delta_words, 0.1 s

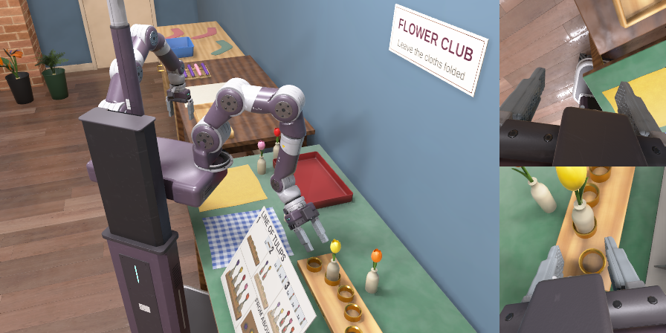R 184 952 1047, 45 68 -58, -79 0 -61, 56. L -336 859 1818, 0 100 0, 92 0 -39, 94. Base. Camera 1074, -2 53 85, 100 3 0

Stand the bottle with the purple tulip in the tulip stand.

R left 19 up 24 away 43 tipaway 0 open 10 L right 0 tipaway 0 B500500500
